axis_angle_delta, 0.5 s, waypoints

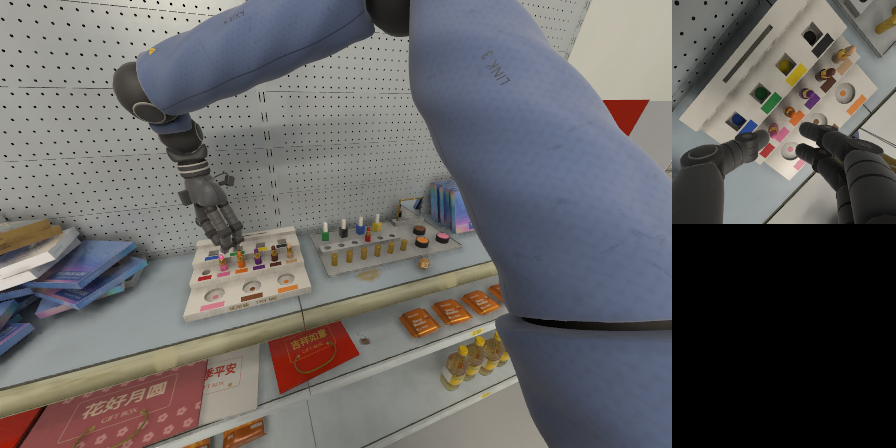R 706 99 134, -4 -9 -100, -77 -63 8, 36, tips 0 -30 176, 15 29 178, -15 26 177. Base. Head -18 28. Camera 143 -28 451, 84 -27 -47, -31 -95 0

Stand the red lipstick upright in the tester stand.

position: 2.0 -19.4 2.6; rotation: 0.18 0.07 -0.98 3.8; gripper: 3.9; thumb: 0.0 -0.1 0.0; index: 0.0 0.1 0.0; middle: 0.0 0.3 0.1
base: 0.0 0.0 0.0
